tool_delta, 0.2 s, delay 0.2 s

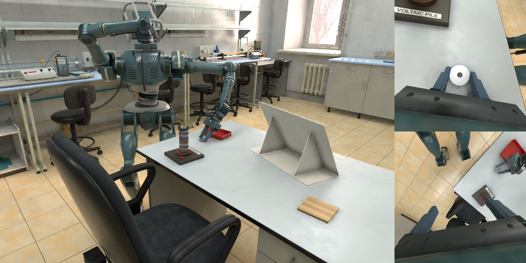R -258 188 1453, 0 100 0, 99 0 13, 110. L 38 601 1496, -55 79 -28, -46 -1 89, 45. Base. Camera 618, 0 35 94, 100 0 0

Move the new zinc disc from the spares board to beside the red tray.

R488506525499512517462 L504500487500500500511 B500500500
